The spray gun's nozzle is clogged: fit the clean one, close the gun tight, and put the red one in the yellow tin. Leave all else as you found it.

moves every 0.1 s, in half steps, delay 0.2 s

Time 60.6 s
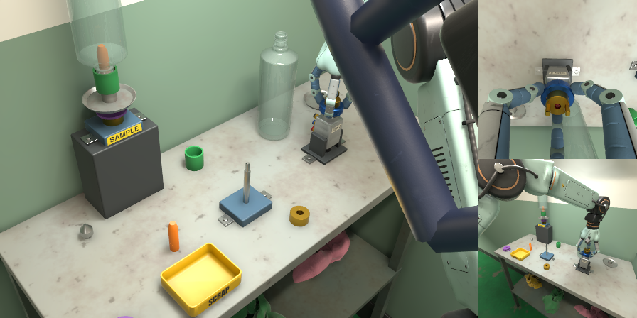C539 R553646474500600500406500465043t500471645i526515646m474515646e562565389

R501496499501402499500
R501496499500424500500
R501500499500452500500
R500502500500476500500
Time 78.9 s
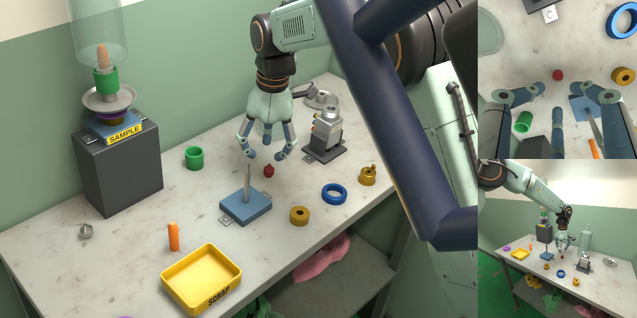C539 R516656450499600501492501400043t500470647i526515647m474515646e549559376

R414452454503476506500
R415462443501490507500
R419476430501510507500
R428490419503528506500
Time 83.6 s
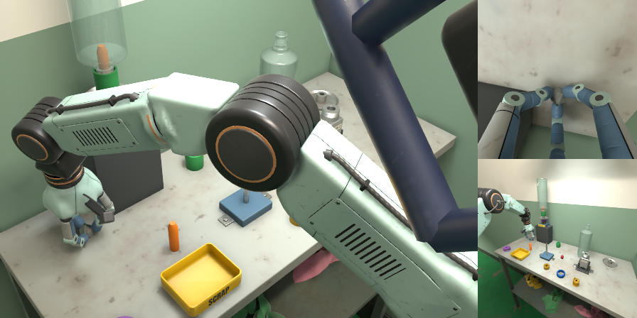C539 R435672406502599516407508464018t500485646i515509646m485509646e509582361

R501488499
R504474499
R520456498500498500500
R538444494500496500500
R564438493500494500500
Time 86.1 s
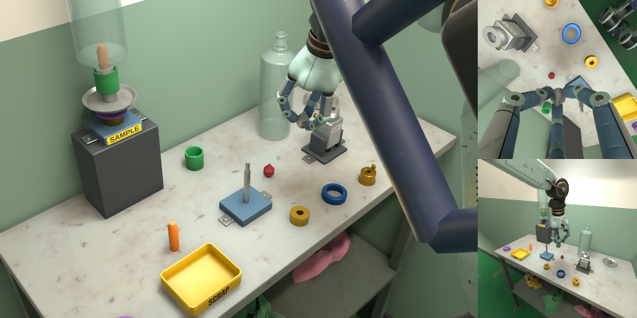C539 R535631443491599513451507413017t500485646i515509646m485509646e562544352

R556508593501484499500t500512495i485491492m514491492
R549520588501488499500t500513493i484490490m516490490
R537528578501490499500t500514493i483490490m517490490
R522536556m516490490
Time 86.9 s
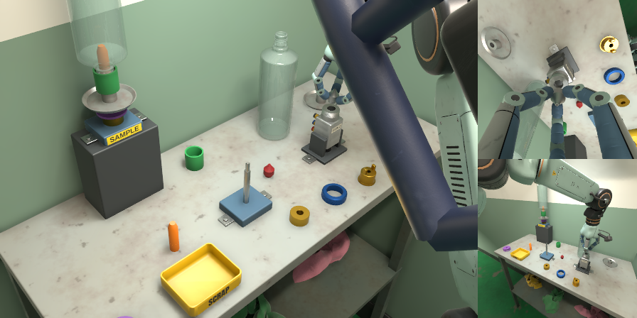C539 R553640474489599512468508406017t500485646i515509646m485509646e565558382

Rt500510495i487492493
Rt500511495m512492494
hold
hold
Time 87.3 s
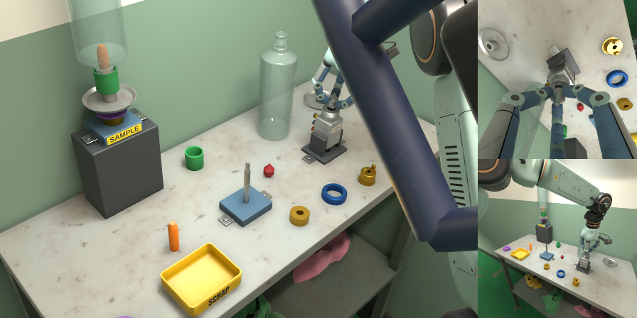C539 R553642474489599511467507406018t500484646i515509646m485509646e565559382

R500500500
R500502500
R500504500
R500504500
R500504500
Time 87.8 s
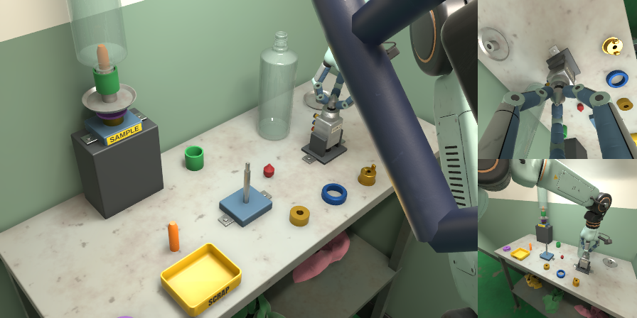C539 R553642474489599511467507406018t500484646i515509646m485509646e564559382

R500506500
R500506500
R500504500
R500504500
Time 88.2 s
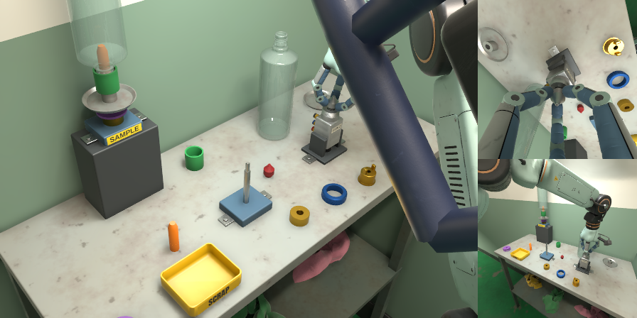C539 R553643474489599511467507406018t500484646i515509646m485509646e564559383

R500506500
R500506500
R500504500t500510495i488493493
Rt500512494i486492492m514491492
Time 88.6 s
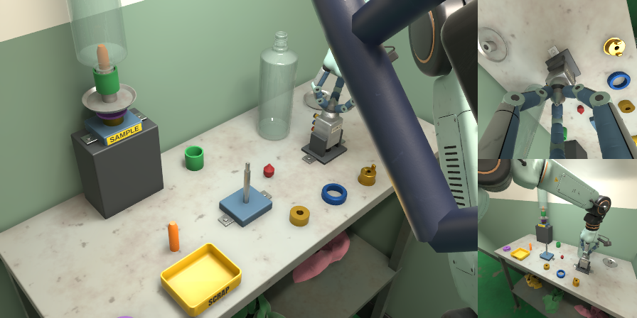C539 R553644474489599511467507406018t500484646i515508646m484508646e564559383

Rt500513493i484491491m516490490
R500504500t500515492i482489489m519489488
Rt500516492
R500500500i481489489m519489488
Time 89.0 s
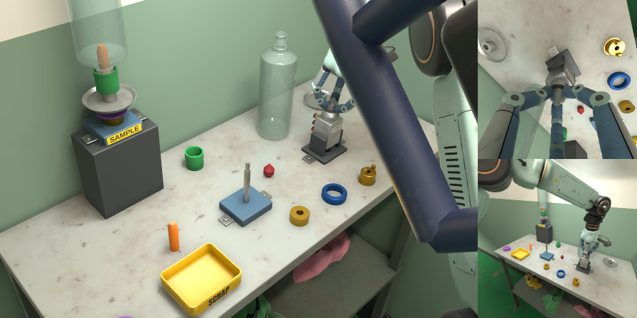C539 R553644474489599511467507406017t500484646i515508646m484508646e564559383

hold
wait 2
Rt500514493i484490490m517490490
Rt500506498i493496497m507496497
Rt500499500i501500500m499500500
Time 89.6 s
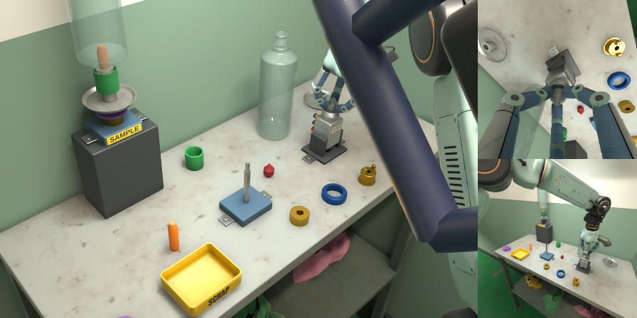C539 R553644474489599511467507406017t500484646i515508646m485508646e564559383

Rt500497500i502501500m498501500
Ri502501500
hold
Rt500498500i503502501m498502500
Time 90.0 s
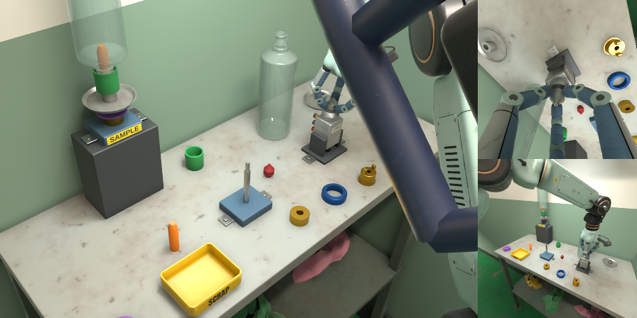C539 R553644474489599511467507406021t500482647i516509646m482509646e564559383

R500494500t500495500i507504501m496503500
R500482500
R500464500t500489500i511506500m492505500
R501448499i507504500
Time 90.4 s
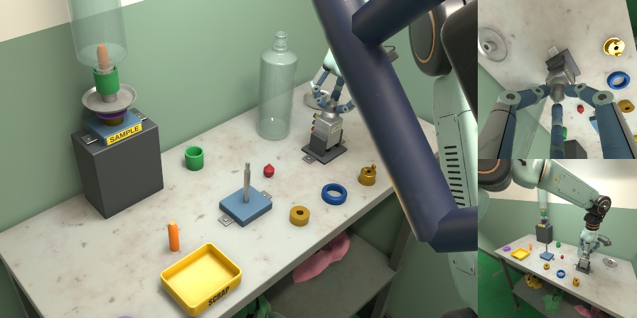C539 R553644474489599511467507406029t500478646i519511646m480511646e564559383

R507456490499500499500
R516474479497500497500
R527504467495500494500
R534532455490502493500
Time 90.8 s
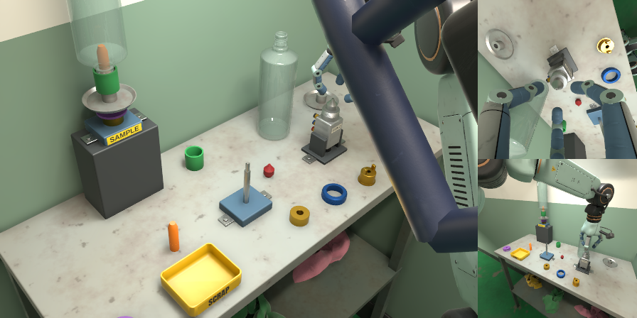C539 R555634472490599511468507406046t500469646i527515646m473515646e565556379

R539556448489502491500
R543570444491500490500
R545576445492500491500
R540570452493502493500
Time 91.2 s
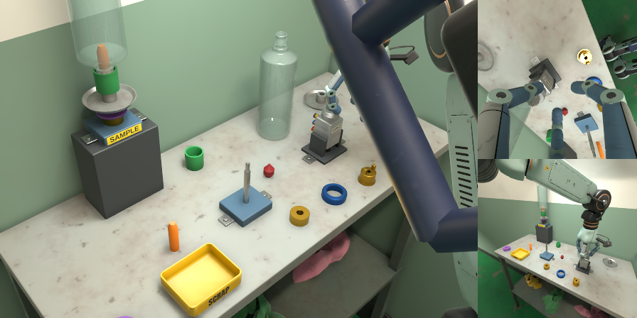C539 R563645461497600504467502406047t500468646i527516646m473515646e566553375

R531560460
R522548468497500497500
R516534477
R510522488
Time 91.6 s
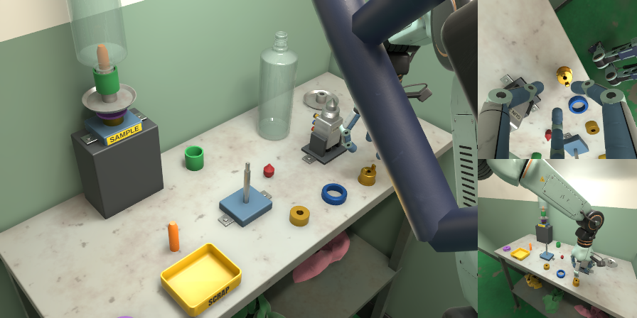C539 R571658451500600500467500406047t500468646i527516646m473515646e567553375

R506510495500502500500
hold
hold
R500510500
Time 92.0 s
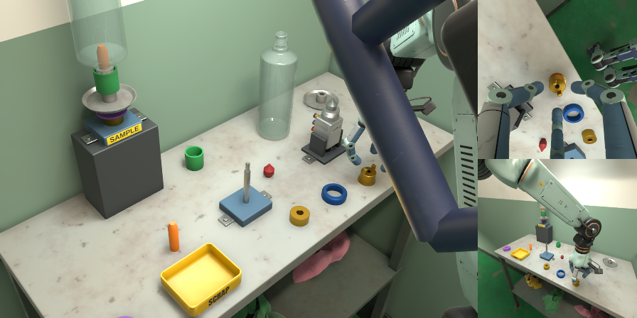C539 R572661450500600500466500406047t500468646i527516646m473515646e567553375

R500524500
R500530500
R500532500
R500532500
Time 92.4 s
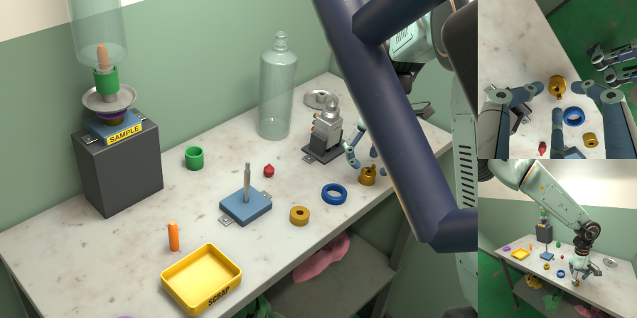C539 R572665450500600500466500406047t500468646i527516646m473515646e567554377

R500528500
R500520500
R500512500
R500506500
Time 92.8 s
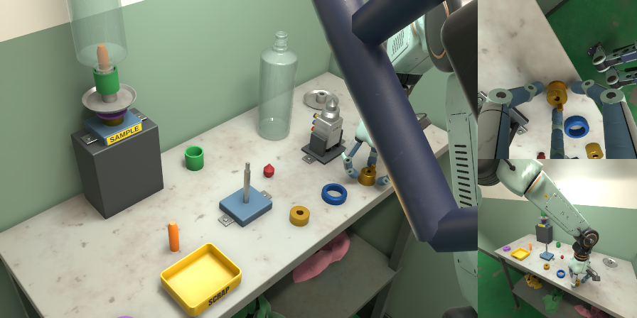C539 R572671450500600500466500406047t500468646i527516646m473515646e567556379

hold
hold
Rt500511500i490495500m509495500
R500500500
Rt500511500i490494500m510495500
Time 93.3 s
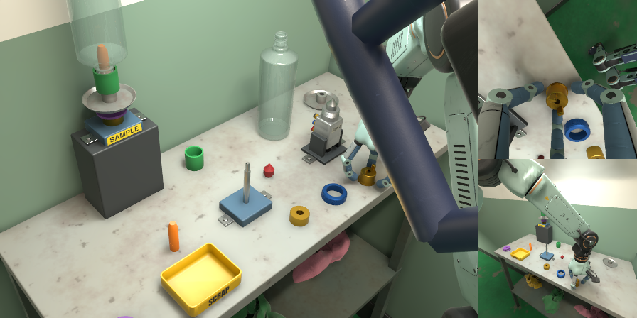C539 R572672450500600500466500406044t500470646i526515646m474515646e567556380

Rt500503499i496497499m504498499
Rt500510495i488493493m513492493
Rt500517491i479488487m521487487
Rt500514493i483491490m518489490
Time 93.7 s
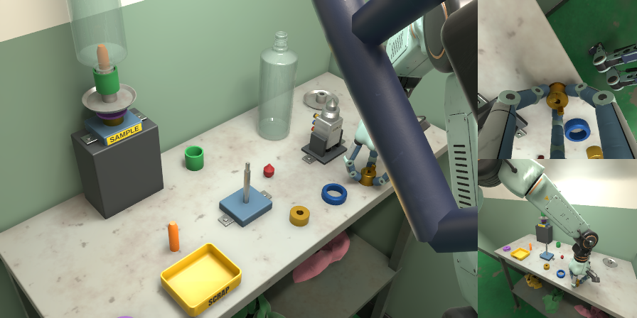C539 R572672450500600500466500406029t500478647i519511647m480512647e567556380

Rt500515493i482490490m519489489
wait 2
R500488500
R500472500
R496448504500496500500
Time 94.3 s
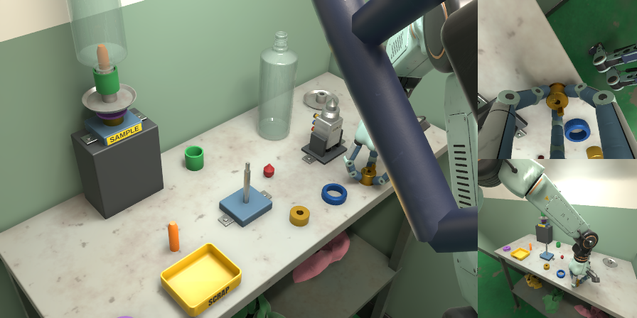C539 R572672450500600500466500406026t500479646i518510645m481511646e567556379

R491426511500494500500
R482410522500492500500t500517492i479489488m522487487
R473404533499490501500t500519490i476487485m524485484
R463406548499488501500t500522489i474486483m527484482
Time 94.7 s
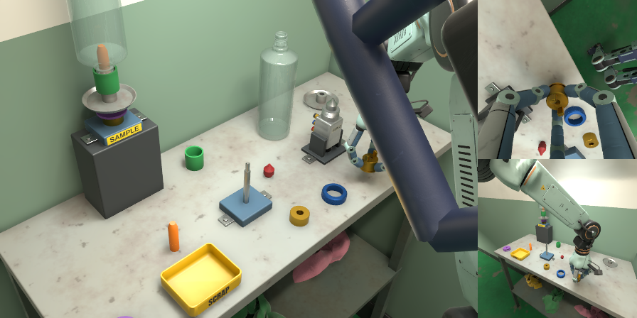C539 R571661451500600500468501405026t500479646i518510645m481511646e567553375

R455414558500488500500
R452430560500488500500
R452444560500490500500t500521489
R457464553500490500500
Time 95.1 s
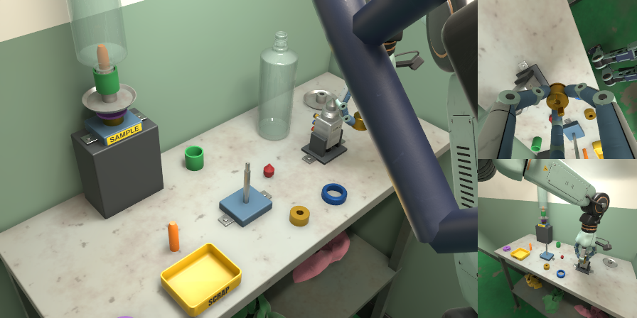C539 R563639462500600500477500403025t500480645i518510645m481510645e565555378

R464488544500490500500
R476512530
R488528517501496501500
R497528506
